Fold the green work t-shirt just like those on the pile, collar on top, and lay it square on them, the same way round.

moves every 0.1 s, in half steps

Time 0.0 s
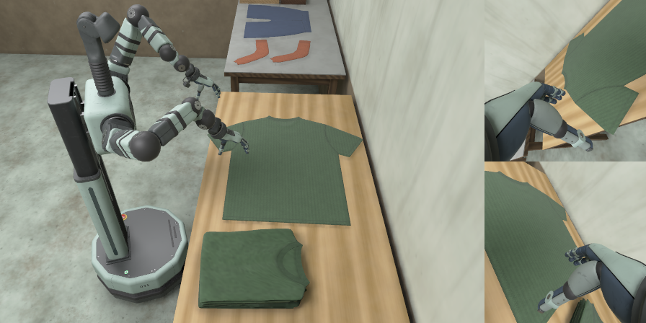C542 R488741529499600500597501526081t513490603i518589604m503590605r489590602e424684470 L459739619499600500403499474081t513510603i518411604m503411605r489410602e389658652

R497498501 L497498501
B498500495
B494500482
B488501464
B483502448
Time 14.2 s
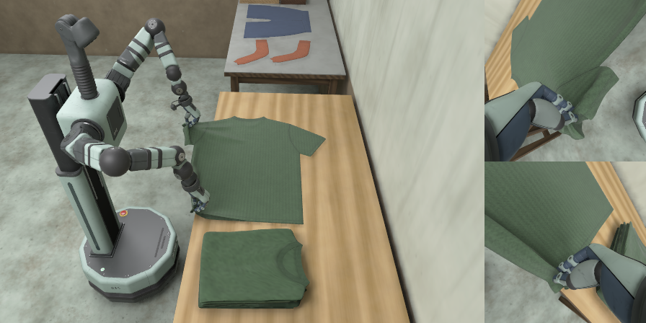C542 R451785499464593502593536494000t512531605i518543606m502543606r489539602e400694464 L433779621464593502407464506000t513470605i518459605m504459605r490461602e401678665

R486498503 L487496501
R494500500
L498498499
hold
hold
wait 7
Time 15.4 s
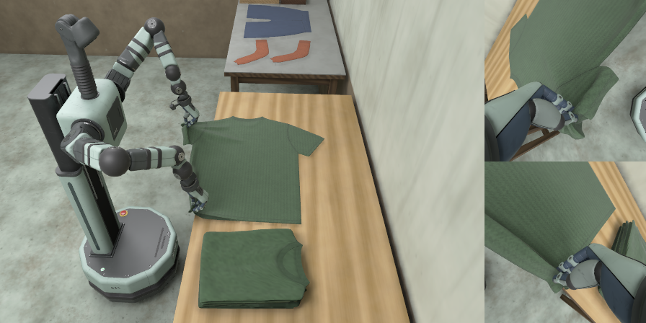C542 R450785499463593503593537494000t512531605i518543606m502543606r489539602e400694464 L432778621463593503407463506000t513470605i518459605m504459605r490461602e401677665

R500496500500500504500 L504490500500500504500
R502496501501500509500 L513482501501500509500
R504496500501500513500 L520474499500500511500
R507498498502500516500 L522472498501500513500
R509496499502500518500 L527470497501500515500
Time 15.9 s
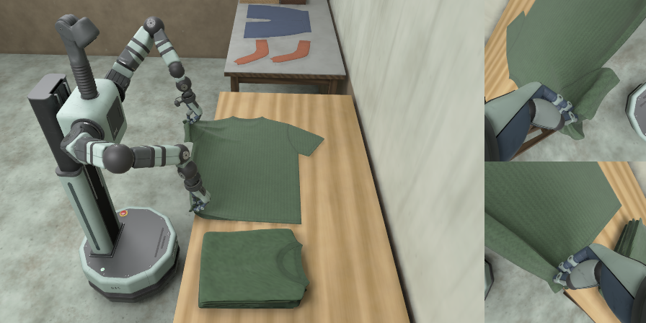C542 R451785499455589503589545494000t512531605i518543606m502543606r489539602e403693467 L436774621456590503411456506000t513470605i518459605m504459605r490461602e401675662

R509496499501500520500 L531468497502500518500
R509496499500500522500 L537470497502500518500
R511498500502500522500 L540472496502502518500
R511498500502500522500 L542474497501500520500
R511498498501500520500 L542476497501500520500
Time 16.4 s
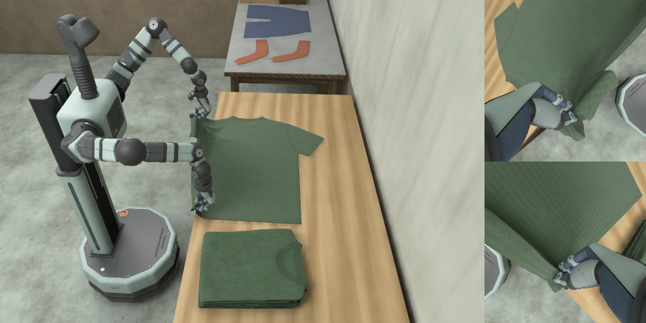C542 R454784499438578504578562495000t512531605i518543606m502543606r489539602e411694476 L446766620441581504419441505000t513471605i518459605m504459605r490461602e407673653

R511496498501500520500 L545480496502500518500
R511496498501500520500 L546482496502500516500
R511498500501500520500 L546484496502500516500
R511500500501500520500 L546486496501500515500
R509500499502500518500 L545488496501500513500
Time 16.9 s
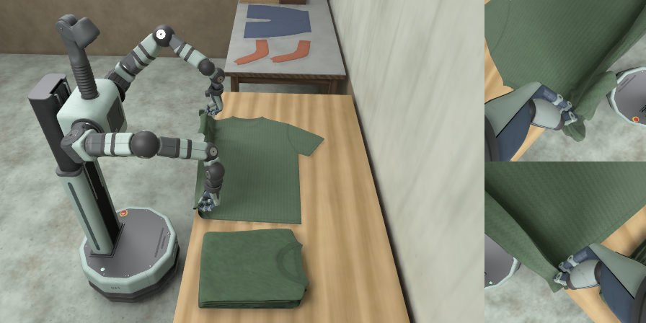C542 R457783499425566505565575495000t512531605i518543606m502543606r489539602e419699490 L458761619429571505430429505000t513471605i518459605m504459605r490461602e416675638

R509498499501500515500 L539492498502500511500
R506498500501500513500 L533494498501500509500
R506498502501500509500 L527494497501500509500
R501498503500500504500 L513496499
L503498499
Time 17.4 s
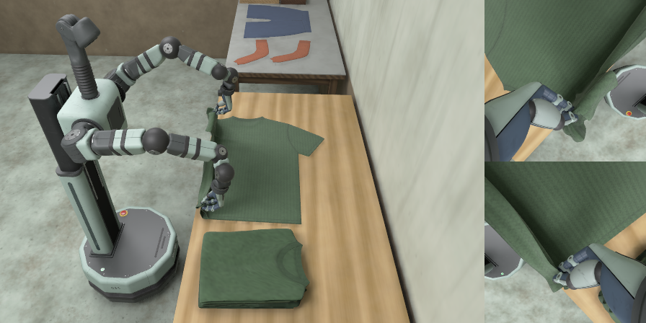C542 R460783499418558506557582496000t512531605i518543606m502543606r489539602e423705501 L467760619423564505436423504000t513471605i518459605m504459605r490461602e423682625

hold
hold
hold
R496500499
hold
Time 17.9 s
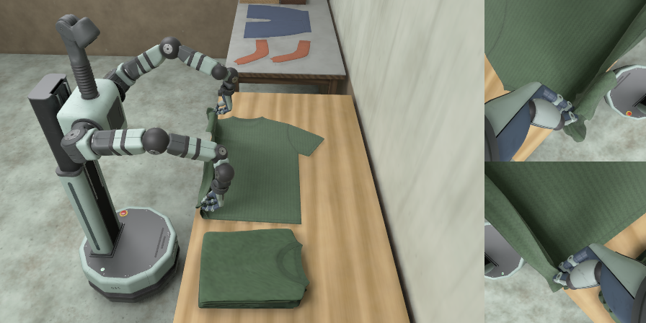C542 R459783499418558506557582496000t512531605i518543606m502543606r489539602e423705501 L467760619424564505436423504000t513471605i518459605m504459605r490461602e423682626

R494502498
hold
hold
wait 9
L496498500
R494498500 L494498500 B502500500
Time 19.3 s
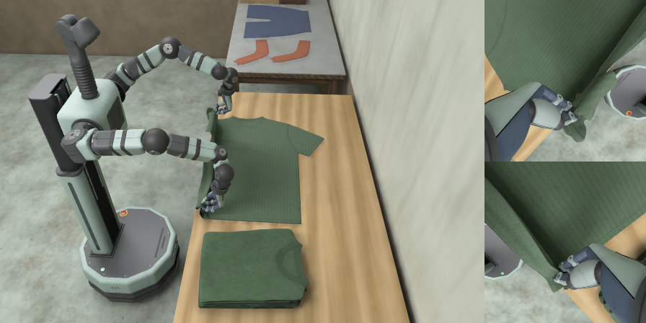C542 R459783498418558506557582496000t512531605i518543606m502543606r489539602e423705501 L467760619424564505436423504000t513471605i518459605m504459605r490461602e423682626

R489498500 L491498501 B503500500
R487500501 L489500500 B505500500
R485500501 L487500501 B506500500
R483498500 L484498502 B507500500
R480498501 L480500501 B508500500
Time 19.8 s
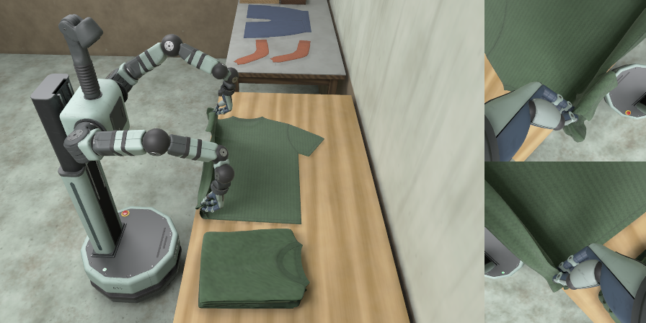C542 R459783498418558506557582496000t512531605i518543606m502543606r489539602e425703497 L467760619424564505436423504000t513471605i518459605m504459605r490461602e424680627

R478498502 L478498500 B509500501
R476498501 L476498501 B511500501
R473500503 L476500501 B512500500
R471500502 L473500503 B513500500
R470500501e489500472 L471500502e493498523 B513500500
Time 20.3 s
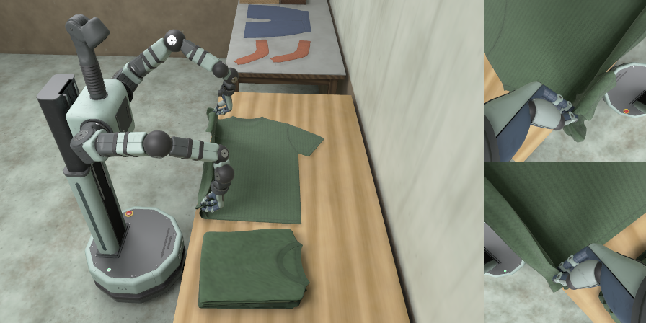C542 R459783498418558505557582496000t512531605i518543606m502543606r489539602e427699490 L467760619424564505436423504000t513471605i518459605m504459605r490461602e427677632

R470498501 L470498501 B514500501
R467498502 L467498502 B515500500
R467498502 L467498502 B516500500
R464500503 L467498502 B517500500
R465500502 L467498502 B517500501
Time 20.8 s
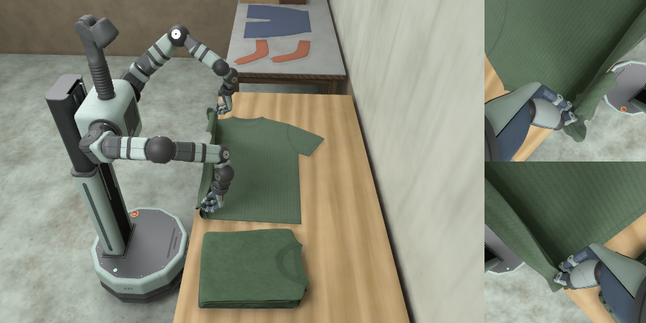C542 R459783498418558505558582496000t512531605i518543606m502543606r489539602e431697481 L467760618424564505436423504000t513471605i518459605m504459605r490461602e431675638

R465498502 L465498502 B517500501
R463498503 L463500503 B517500500
R463498503500502500500 L463498503 B517500500
R464498503 L465498502 B517501500
R466500504 L467500502 B517501501
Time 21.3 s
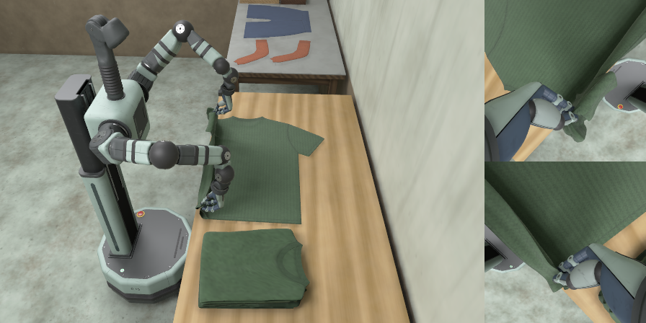C542 R459783498419558506558582496000t512531605i518543606m502543606r489539602e436696473 L467759618424564505436423504000t513471605i518459605m504459605r490461602e435672644

R464500503 L466500504 B517500501
R465498502 L466500504 B517500501
R468498500 L468498500500502500500 B516500500
R468500500 L468498500 B515500500
R469500503 L469498503 B515500500
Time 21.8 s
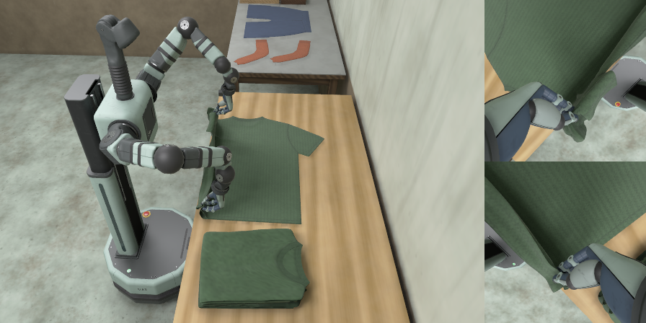C542 R460783499418558506557582496000t512531605i518543606m502543606r489539602e440695467 L468760619424564506436423504000t513471605i518459605m504459605r490461602e440671649

R471498502 L469498503 B514500500
R473498503 L473500503 B513500500
R475498503 L476500501 B512500501
R476498501 L476498501 B511500501
R478500500 L480498501 B510500500
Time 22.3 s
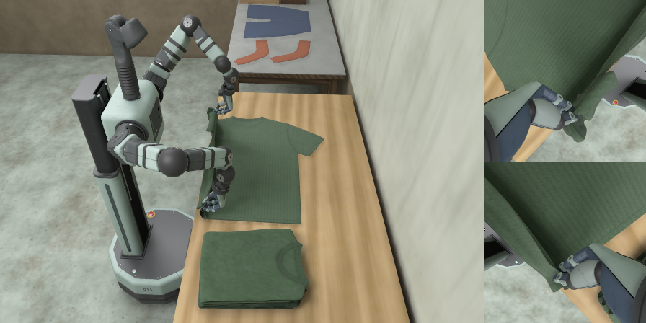C542 R460783499418558506558582496000t512531605i518543606m502543606r489539602e444694463 L468760619424564505436423504000t513471605i518459605m504459605r490461602e443670652

R480500501 L480500501 B509500500
R484498502 L483500500 B508500500
R487498501 L487498501 B506500500
R489498500e498508495 L489498502 B505500500
R489500500 B503500500
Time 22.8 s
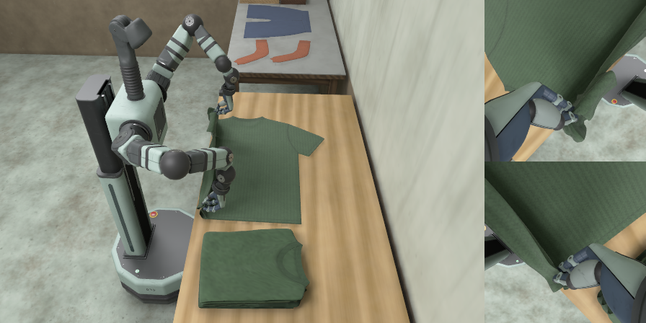C542 R460783499419558506558582496000t512531605i518543606m502543606r489539602e446695461 L468760619423564505436423504000t513471605i518459605m504459605r490461602e445670654

L494498500 B502500500
L496498500
hold
hold
hold
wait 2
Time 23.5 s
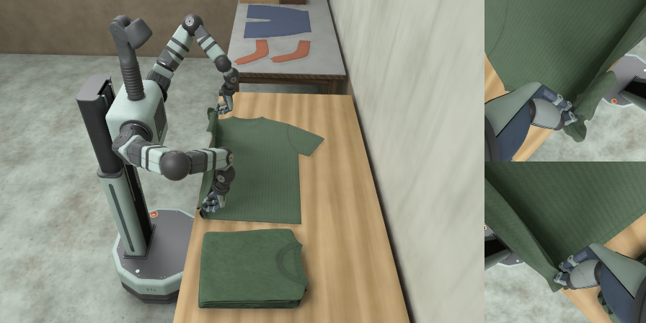C542 R460783499418558506557582496000t512531605i518543606m502543606r489539602e446695461 L468760619423564505436423504000t513471605i518459605m504459605r490461602e445670654

R500498500500500504500 L509502499500500504500
R502498501501500509500 L520504499501500509500
R502500501500500511500 L529508498501500513500
R503502499501500513500e521498523 L533510498501500513500
R504502500502500516500 L536514497501500515500
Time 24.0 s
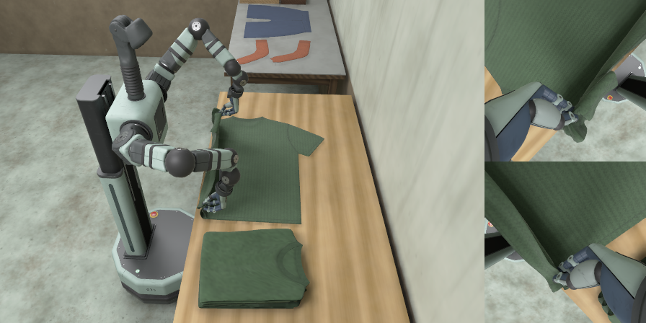C542 R461783498413550506549587497000t512531605i518543606m502543606r489539602e449695464 L475761618418556506444417503000t513471605i518459605m504459605r490461602e452672647

R506500500502500518500e529498535 L537516497500500517500
R506500500502500518500 L539520498501500520500
R506500500501500520500 L539524498503500520500
R504502500501500520500e533508543 L540526496503500520500
R504502500501500520500e533504549 L538528495501500520500
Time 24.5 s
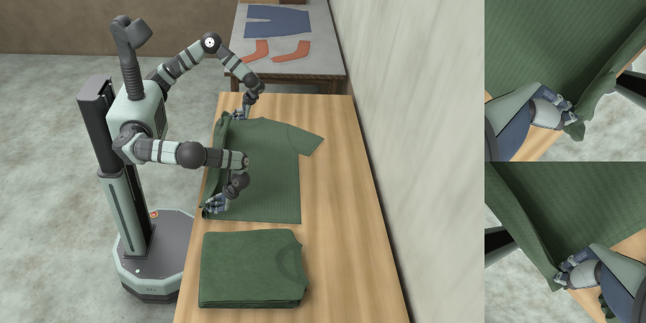C542 R463783498406534507534594498000t512531605i518543606m502543606r489539602e457696473 L486767617409540506460408502000t513471605i518459605m504459605r490461602e465680632

R504502500501500520500 L536532497502500518500
R504502501501500520500 L532536500502500518500
R504502500502500518500 L530538499500500517500
R504502500502500518500e527518551 L527538497501500515500
R504502501501500515500 L524536499501500513500
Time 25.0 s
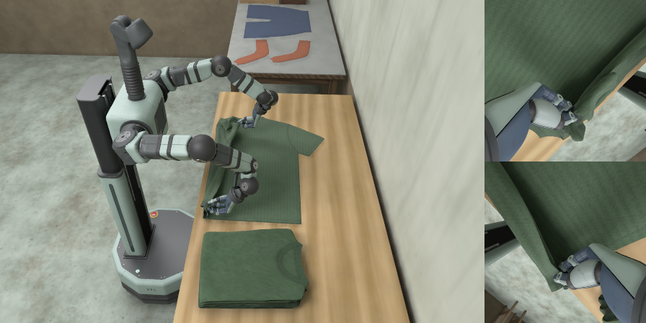C542 R465784498402517507517599499000t513531605i518543606m502543606r489539602e464700485 L494776617403525506475403502000t513471605i518459605m504459605r490461602e475698615

R502502501501500513500 L520534499501500513500
R502502501500500511500 L515530499500500511500
R500502500500500511500 L511526500501500509500
L504514500
R497500501
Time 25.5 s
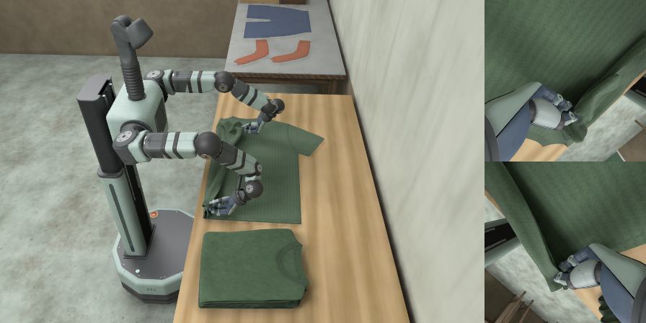C542 R466784498401509507509600499000t513532605i518543606m502543606r489539602e467704493 L498782616402517507483402501000t513471605i518459605m504459605r490461602e477713609

L496498500500500500500
hold
hold
L497498501
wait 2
R497498501 L495498502
hold
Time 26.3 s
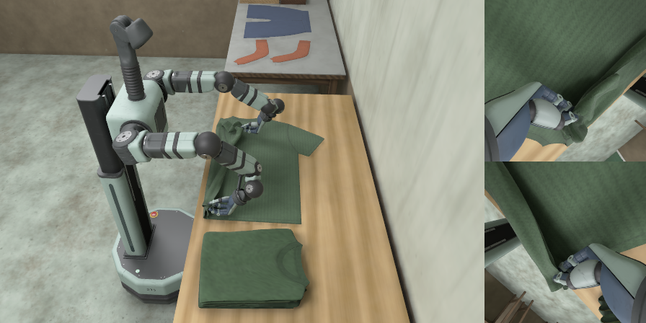C542 R466784498401509507509600499000t513532605i518543606m502543606r489538602e468704494 L498782616402517507483402501000t513471605i518459605m504459605r490461602e477713609

hold
hold
hold
R500498500501500503500 L500500500501500503500
R504498501500500506500 L504502500500500506500
R508500501501500509500 L509504499500500511500
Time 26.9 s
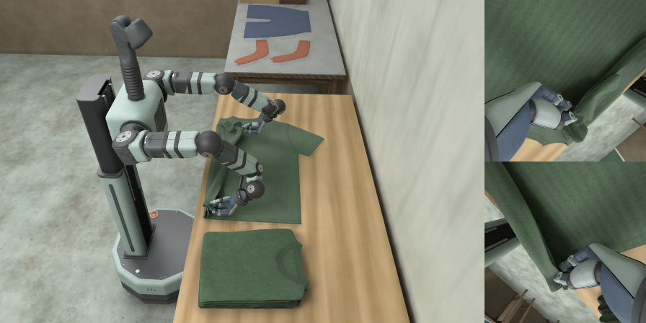C542 R467784498400506507506600499000t513532605i518543606m502543606r489538602e468705497 L499783616401514507486401501000t513471605i518459605m504459605r490461602e478716609

R510498502501500509500 L510504502500500511500
R509498499502500507500 L509504499500500511500
R506498500500500506500 L504502500501500509500
hold
hold
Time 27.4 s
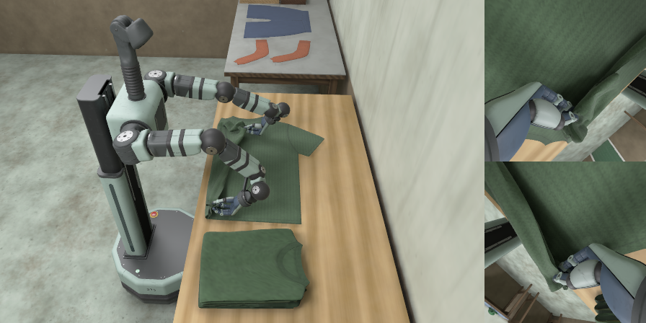C542 R469783498400500507500600500000t513532605i518543606m502543606r489538602e470710505 L502783616400507507493400500000t513471605i518459605m504459605r490461602e477726610

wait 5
L494498500
hold
hold
hold
Rt504533482i497481490m502491495r500502500 Lt504467483i497519490m500506496r500498500
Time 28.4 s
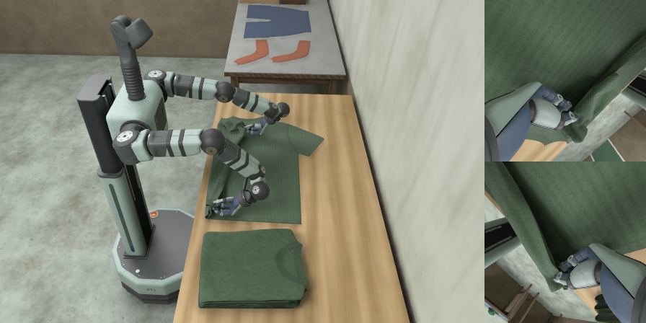C542 R469784498400500507500600500000t513532605i518543606m502543606r489539602e470709505 L501783616401507507493400501000t513471605i518459605m503459605r490461602e477726609

Rt502516493i499495497m501502498r499510501 Lt502484493i499504497m500496499r499493500
Rt500494499i499513501m501510499r499518501 Lt500504498i500487500m500483501r499481500
Rt499485500i499516500m499514500r500518501 Lt500512500i500481500m500481501r499480500
Rt500482500i499517499m500515500r501511500 Lt500516500i499481499m501483500r500485500
Rt500487500i500510499r501508499 Lt500512501i499488500m501492500r501492500
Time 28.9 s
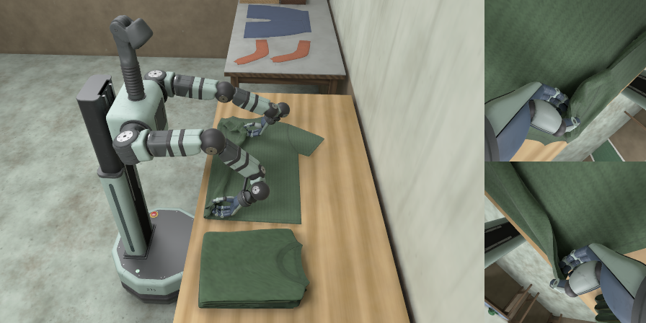C542 R469784498400500507500600500028t513519605i517560606m504559605r489558603e470709505 L501783616400507507493400501029t513481604i518440605m503439605r489441602e477726609

Rt500496500i500503500m500504500 Lt500505500i500496500m501498500
Lt500501500
Rt500501500i500499500 Lt500499500
Li500501500
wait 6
R504496500500500496500 L503498499500500496500
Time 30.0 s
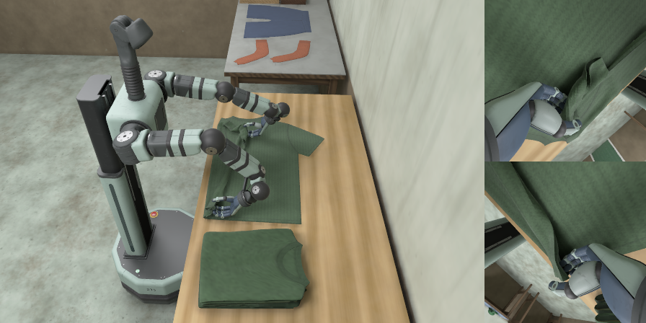C542 R469784498400500507500600500031t513518604i518561606m504561605r490562602e470709505 L502783616401507507493400501031t513482604i518439605m504439605r490438602e477726609

R513496499499500491500 L507496498500500489500
R518494498499500487500 L511494500499500485500e504480506
R520494499499500485500 L513490499498500484500e502476507
R520492497498500482500 L516490498498500482500
R522492498499500480500 L516492498499500480500
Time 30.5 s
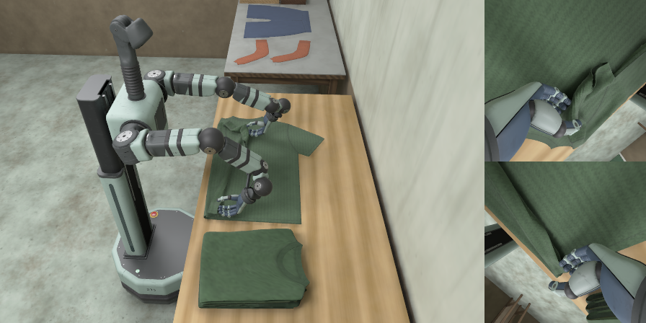C542 R475783498401514507514599499031t513518604i518561606m504561605r490562602e470706502 L506783616402521507479402501031t513482604i518439605m504439605r490438602e478720610

R520492497498500478500 L515490499498500478500
R518492498499500476500 L513488499497500475500
R516488498498500471500 L513488499498500471500
R516486498498500467500 L513488499498500467500
R516484498497500463500 L511486500498500467500
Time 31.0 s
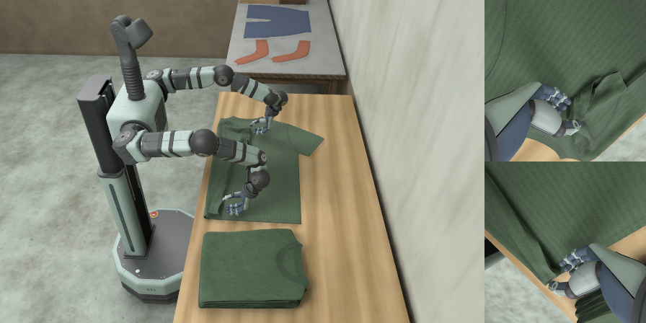C542 R481781497408539506538592498031t513518604i518561606m503561605r490562602e465698490 L511781616411545506455411503031t513482604i518439605m504439605r490438602e477708613

R517484500495500462500 L511484500498500467500
R517484500495502462500 L511484500497500464500
R517484500497500463500 L513482501497500464500
R515482499497500463500 L513482501497500464500
R513482501497500463500 L511484500498500465500
